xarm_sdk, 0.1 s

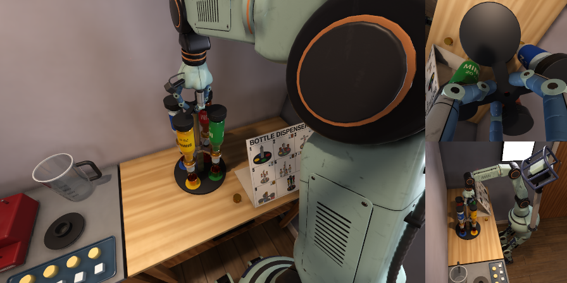R 482 52 385, 7 1 -100, 100 0 7, 26, tips 0 -8 143, 25 13 145, -23 14 145. Base. Camera 46 179 712, 63 -26 -73, -39 -92 0
arm.set_servo_cartesian([481.5, 52.1, 384.9, 175.8, -0.8, 90.3])
arm.set_gripper_position(156)
arm.move_thumb(0.0, -7.9, 143.3)
arm.move_index(25.3, 12.8, 144.5)
arm.move_middle(-23.2, 13.5, 144.6)
base.move(0.0, 0.0, 0.0)

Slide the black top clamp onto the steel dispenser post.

arm.set_servo_cartesian([481.3, 51.8, 381.4, 175.8, -0.8, 90.3])
arm.set_gripper_position(68)
arm.move_thumb(0.0, 3.1, 137.1)
arm.move_index(2.9, 2.9, 134.0)
arm.move_middle(-1.2, 3.2, 133.6)
